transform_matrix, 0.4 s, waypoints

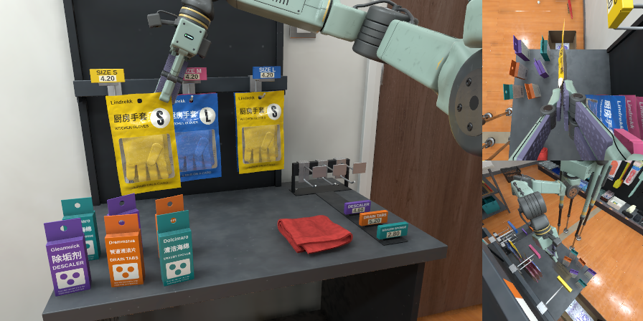R 755 246 1014, 7 41 -91, 98 -19 -1, 1. Base. Camera 48 404 1056, 88 -41 -26, -43 -90 -2
matrix: 0.176 0.982 0.071 0.755 0.891 -0.189 0.412 0.246 0.418 -0.009 -0.908 1.014; gripper: 0.001
base: 0.000 0.000 0.000

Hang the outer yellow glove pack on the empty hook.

matrix: 0.176 0.981 0.078 0.798 0.889 -0.192 0.416 0.300 0.423 -0.004 -0.906 1.014; gripper: 0.000
